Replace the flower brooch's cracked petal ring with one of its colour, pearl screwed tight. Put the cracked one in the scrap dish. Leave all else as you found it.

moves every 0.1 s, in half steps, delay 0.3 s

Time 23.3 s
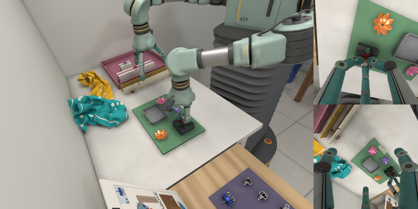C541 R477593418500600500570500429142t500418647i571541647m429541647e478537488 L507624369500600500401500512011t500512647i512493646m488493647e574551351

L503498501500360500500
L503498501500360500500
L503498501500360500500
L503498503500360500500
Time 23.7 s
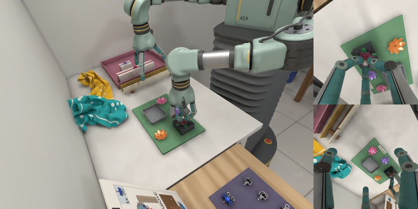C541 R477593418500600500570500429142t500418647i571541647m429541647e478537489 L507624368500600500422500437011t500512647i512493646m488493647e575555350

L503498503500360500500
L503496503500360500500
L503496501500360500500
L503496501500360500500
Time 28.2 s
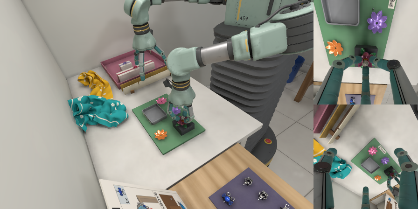C541 R477593418500600500570500429142t500418647i571541647m429541647e478537489 L507624368500600500554500584022t500519647i517491646m484490647e573544352

hold
hold
hold
L504496500500496500500t500494499i496502500m505503499
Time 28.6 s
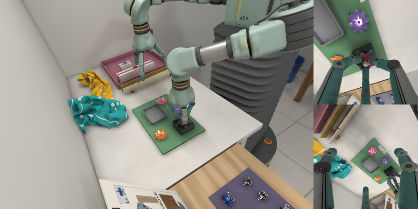C541 R477593418500600500570500429142t500418647i571541647m429541647e478537488 L507625369500600500583500556022t500519647i517491646m484490647e572543352

L504496500500490500500
L504496500500470500500t500494500i496502500m505503500
L502496499500446500500t500498500i496502500m500501500
L503498501500412500500t500501500i496502500
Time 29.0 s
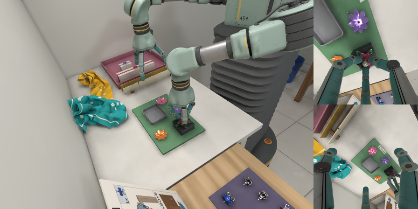C541 R477593418500600500570500429142t500418647i571541647m429541647e478537488 L507625369500600500583500556017t500516647i515491646m486492647e572543352

L503498501500386500500t500497498i496502498m505503497
L503498501500370500500t500493497i493504496m510506495
L504498500500362500500t500492496i493503495m511507494
L504498500498360501500t500492496i491504495m511507494
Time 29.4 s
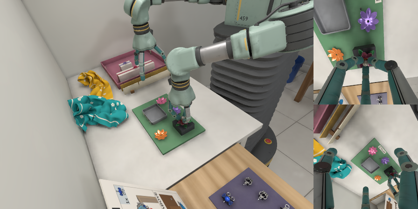C541 R477593418500600500570500429142t500418647i571541647m429541647e478537488 L507624369500600500560500580014t500515647i512493647m486492647e572544352

L504496500498358501500t500492496m512508493
Re500502496 L503496501498358501500i490504495e500524500
L503496501500358500500
L504498500500360500500
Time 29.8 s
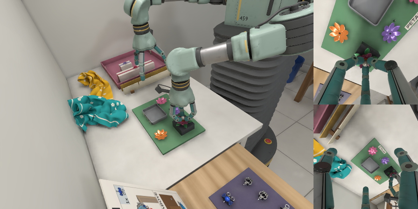C541 R477593418500600500570500429142t500418647i571541647m429541647e478537488 L507625369500600500487500599011t500513646i512494646m488492647e573545352

L504498500500360500500
L504498500500360500500
L504496500500358500500
L504498500500358500500
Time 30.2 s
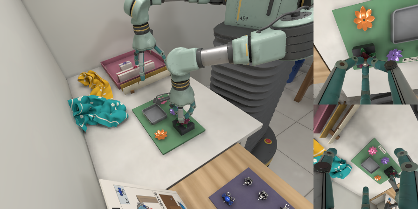C541 R477593418500600500570500429142t500418647i571541647m429541647e478537489 L507624369500600500420500560011t500513646i512494646m488492646e573548351

L503496501500358500500
L503496501500358500500
L503496501500358500500i490503495m511509494
L504498500500360500500
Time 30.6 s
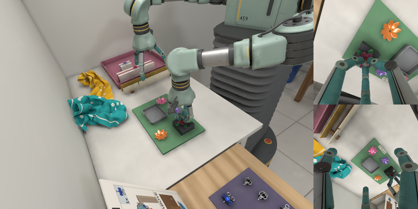C541 R477593418500600500570500429142t500418647i571541647m429541647e478537489 L507624369500600500401500484011t500513646i512494646m488492646e574551350

L503498501500360500500e498530505
L503498501499360498500
L503498501499358498500
L503498501500358500500
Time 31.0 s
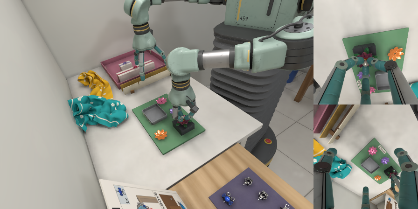C541 R477593418500600500570500429142t500418647i571541647m429541647e478537489 L507624368500600500443500418011t500513646i512494646m488493647e575554350

L503498503500358500500
L505498502500360500500
L503498501500360500500
L503498501500360500500
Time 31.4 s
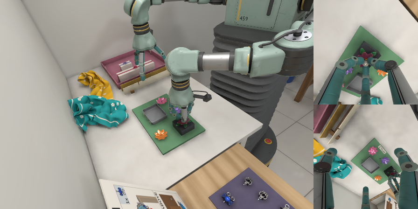C541 R477593418500600500570500429142t500418647i571541647m429541647e478537489 L507624368500600500519500402011t500513646i512494646m488493647e575558351

L503498501500366500500
L503498501500402500500
hold
hold
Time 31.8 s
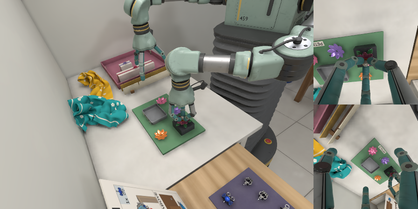C541 R477593418500600500570500429142t500418647i571541647m429541647e478537489 L507624369500600500583500445011t500513646i512494646m488493647e575562351

L503498501500494500500
hold
hold
hold
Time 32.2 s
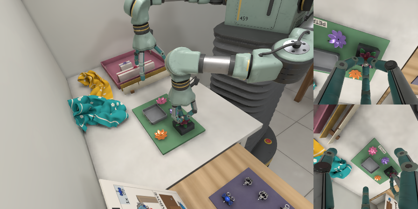C541 R477593418500600500570500429142t500418647i571541647m429541647e478537489 L507624369500600500597500475011t500513646i512493646m487493647e575565351

L504498500500504500500t500496499i495501498m506504497
L504498500500514500500t500500499i499500500m501500500
L503498501500550500500t500501500i501499500m499499500e497498503
L503498501501588502500t500503500i503499500m498499500
L503498501501618502500t500503500i503498500m497498500
L504496498501632502500
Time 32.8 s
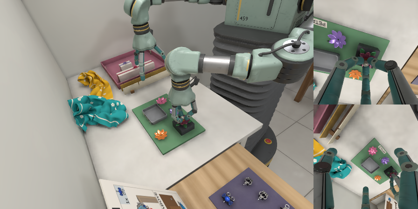C541 R477593418500600500570500429142t500418647i571541647m429541647e478537488 L507624369501600500596499473012t500513646i512493646m487493647e575564352

L504496498500636500500i501499500
L504496498500638500500
L503496501500638500500t500501500
L503496501500638500500i501500500m500500499
